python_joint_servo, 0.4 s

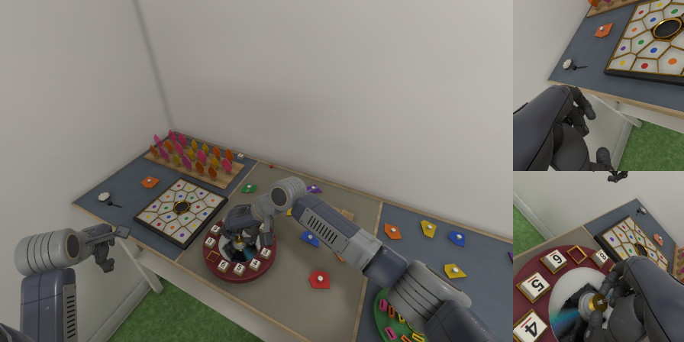R joints 5 54 -65 67 70 -64 -38, 483 98 814, 0 3 -100, 7 100 3, 10, tips 17 29 106, 18 64 107, 6 44 69, -10 40 61, -21 40 56. L joints 101 17 -68 114 16 -83 5, 385 412 840, 0 0 -100, -86 -50 0, 25, tips 16 -19 106, 16 -75 107, 6 -44 74, -10 -40 66, -21 -39 60. Torso joints 541. Base. Camera 116 -13 1412, 74 12 -66, 14 -99 -2
right.servo_j([0.084, 0.944, -1.137, 1.165, 1.217, -1.114, -0.670])
right.gripper.move(0.010)
right.move_thumb(0.017, 0.029, 0.106)
right.move_index(0.018, 0.064, 0.107)
right.move_middle(0.006, 0.044, 0.069)
right.move_ring(-0.010, 0.040, 0.061)
right.move_little(-0.021, 0.040, 0.056)
left.servo_j([1.760, 0.302, -1.179, 1.994, 0.281, -1.454, 0.090])
left.gripper.move(0.025)
left.move_thumb(0.016, -0.019, 0.106)
left.move_index(0.016, -0.075, 0.107)
left.move_middle(0.006, -0.044, 0.074)
left.move_ring(-0.010, -0.040, 0.066)
left.move_little(-0.021, -0.039, 0.060)
torso.move(0.541)
base.move(0.000, 0.000, 0.000)

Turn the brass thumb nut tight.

right.servo_j([0.078, 0.784, -1.167, 1.453, 0.452, -1.152, 0.418])
right.gripper.move(0.000)
right.move_thumb(0.019, 0.040, 0.101)
right.move_index(0.020, 0.052, 0.102)
right.move_middle(0.006, 0.044, 0.065)
right.move_ring(-0.010, 0.041, 0.057)
right.move_little(-0.021, 0.041, 0.053)
left.servo_j([1.760, 0.303, -1.178, 1.992, 0.282, -1.452, 0.089])
left.move_thumb(0.016, -0.018, 0.107)
left.move_middle(0.006, -0.044, 0.075)
left.move_ring(-0.010, -0.040, 0.067)
